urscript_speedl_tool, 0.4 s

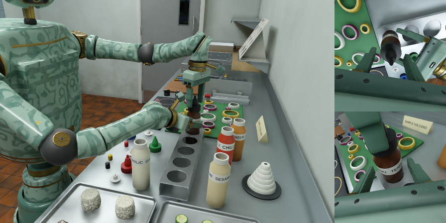R 99 406 853, 64 41 65, 71 0 -70, 72. L 111 328 867, -1 100 0, -65 -1 -76, 60. Base. Camera 1387, 1 39 92, 100 -2 0

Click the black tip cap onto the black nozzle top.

speedl(in_tool([0.020, 0.035, -0.230, 0.00, 0.00, 0.00]), a=5) # right
rq_move(88) # right
speedl(in_tool([-0.022, 0.064, -0.137, 0.00, 0.00, 0.04]), a=5) # left
rq_move(115) # left
set_base([0.000, 0.000, 0.000])
